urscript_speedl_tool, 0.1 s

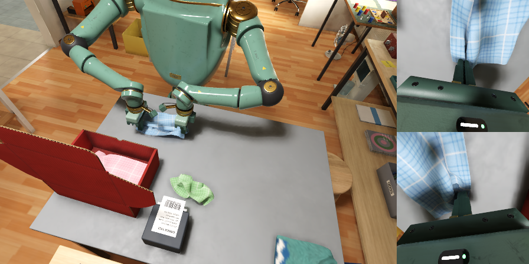R -211 770 619, 0 100 -1, -23 -1 -97, 0. L -17 744 590, -1 100 -1, 24 1 97, 2. Base. Camera 784, 5 79 62, 100 -6 0

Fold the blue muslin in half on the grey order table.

speedl(in_tool([0.000, 0.000, 0.000, 0.00, 0.00, 0.00]), a=5) # right
rq_move(248) # right
speedl(in_tool([0.000, 0.000, 0.000, 0.00, 0.00, 0.00]), a=5) # left
rq_move(255) # left
set_base([0.000, 0.000, 0.00])
